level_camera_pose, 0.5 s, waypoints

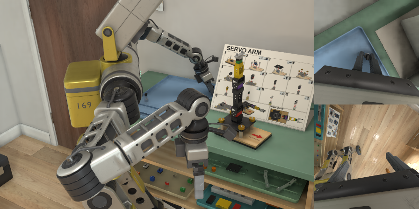R 58 627 792, 0 100 0, 9 0 -100, 110. L 216 855 1748, 36 93 9, 25 0 -97, 19. Base. Camera 876, -3 46 89, 100 6 0
R514657448500600500509500400110 L554714687536593509525500403019 B500500500

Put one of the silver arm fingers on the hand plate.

L554713687536593509525500403000
